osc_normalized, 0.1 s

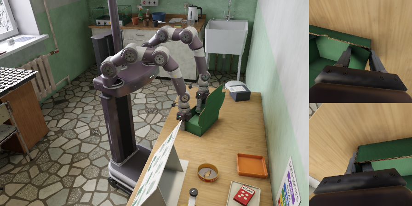R 454 -17 17, 4 -6 -100, 4 100 -6, 15. L 465 191 59, 4 -18 -98, 4 98 -18, 53. Base. Camera 1059 -1065 947, -53 67 -52, 80 60 -5

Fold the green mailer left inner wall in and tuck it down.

[0.000, 0.000, 0.000, 0.000, 0.000, 0.000, 0.79, 0.001, 0.024, -0.033, 0.101, -0.006, 0.005, 0.10, 0.000, 0.000, 0.000]
